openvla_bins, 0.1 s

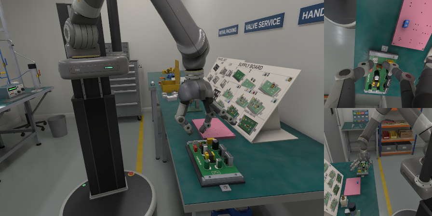R 121 71 652, 9 94 32, 97 -16 18, 22, tips 0 -23 175, 30 125 157, 0 21 178, -30 125 157. Base. Camera 1159, -4 -95 -31

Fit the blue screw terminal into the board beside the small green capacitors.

132 124 137 127 101 120 36 128 128 128 128 128 128 128 128 128 128 128 128 128 128 128
